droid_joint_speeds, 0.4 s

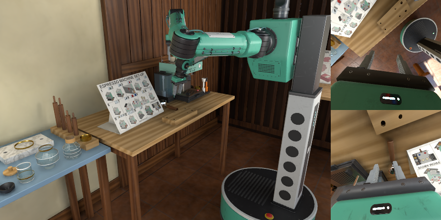R joints 83 -4 -105 70 -107 72 87, 630 127 124, 24 -3 -97, 14 99 0, 41. L joints 100 72 -80 121 103 -104 1, 453 362 405, 1 0 -100, -76 -65 -1, 64. Torso joints 668. Base. Camera -387 1460 628, 60 -72 -35, -77 -64 -2

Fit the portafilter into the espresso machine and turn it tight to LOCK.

[-0.21, -0.28, -0.02, -0.73, 0.02, -0.17, -0.40, 0.63, 0.00, 0.00, 0.00, 0.00, 0.00, 0.00, 0.01, 0.41, 0.000, 0.000, 0.000, 0.000]
